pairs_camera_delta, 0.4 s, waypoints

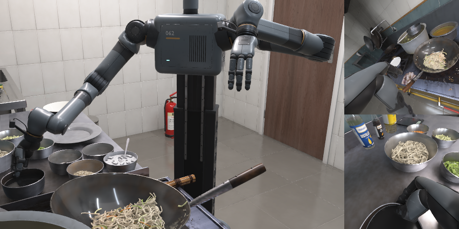R -562 217 1240, -6 93 -36, -61 25 75, 0, tips 15 34 123, 23 46 123, 6 50 126, -13 48 121. L 196 -102 1043, 1 95 32, 26 -31 91, 96, tips 17 13 122, 29 -106 123, 6 -107 125, -18 -107 121. Camera 636, -1 -95 -32

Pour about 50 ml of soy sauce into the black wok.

R: position x=+1 y=+3 z=+0 rotation rx=-0.1 ry=+0.1 rz=-0.4 grip=+13 thumb thumb_x=+2 thumb_y=-6 thumb_z=+1 index index_x=+2 index_y=+19 index_z=+2 middle middle_x=+0 middle_y=+12 middle_z=+0 ring ring_x=-1 ring_y=+17 ring_z=+2 | L: position x=+0 y=+0 z=+0
